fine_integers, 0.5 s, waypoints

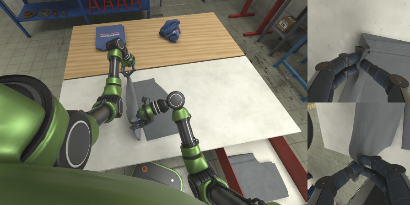R 284 190 1038, -35 46 -82, 49 -65 -58, 0, tips 0 -3 144, 12 10 146, -12 8 146. L 630 411 945, -12 14 -98, 61 -77 -18, 0, tips 0 11 144, 12 -7 147, -12 -6 146. Base. Head 20 60. Camera 97 25 1664, 47 17 -87, 34 -94 0
28428,18965,103822,-24141,-8100,2563,0,0,-348,14434,1151,987,14637,-1152,828,14617,63022,41123,94486,-28028,-9828,944,17,0,1077,14427,1151,-655,14697,-1151,-645,14610,0,0,0,3514,10497

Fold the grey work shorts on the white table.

30664,15660,100238,-24476,-8198,2479,0,0,2500,12473,1151,-1472,13344,-1152,-1604,13336,64435,38985,92381,-27286,-9577,1272,0,0,-1929,12602,1152,1971,13247,-1151,1723,13312,-10,9,4,3508,10498
